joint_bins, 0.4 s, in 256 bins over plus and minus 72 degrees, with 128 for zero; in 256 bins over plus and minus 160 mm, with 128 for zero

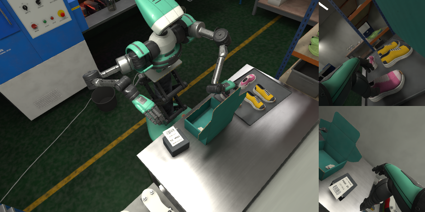R joints 102 104 -71 117 97 -64 5, 421 -420 1202, 25 4 -97, 95 18 25, 96, tips 15 -12 123, 21 106 124, 4 106 125, -13 107 122, -28 104 102. L joints 105 7 -120 77 78 -115 146, 515 137 984, 3 35 -94, -11 -93 -35, 55, tips 14 -12 125, 24 -81 126, 6 -82 126, -10 -40 66, -21 -39 59. Torso joints 298. Base. Camera 941 -730 2065, -50 34 -79, 66 74 -10

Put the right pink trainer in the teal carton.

128 128 128 128 128 128 128 255 128 128 128 128 128 128 128 128 128 128 128 128 128 128 128 122 124 124 120 130 131 133 146 128 128 128 128 128 128 128 128 128 128 128 128 128 128 128 127 128 128 128
